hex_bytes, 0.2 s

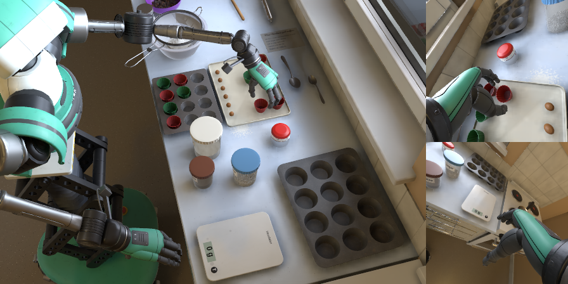R -172 1145 481, 0 100 0, 100 0 10, 96, tips 15 -12 123, 21 106 124, 4 106 125, -13 107 122, -28 104 102. L 139 1284 1084, 0 100 0, -80 0 60, 58, tips 15 -10 125, 24 -83 125, 6 -83 125, -9 -40 66, -21 -39 60. Base. Camera 1338, -2 82 58, 100 2 0

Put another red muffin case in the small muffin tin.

8008008008008008000008008008008008008008008008008008008008008008007FB7FA8847FF80180F66E80080080080080D800800814800800800800800800800800800800
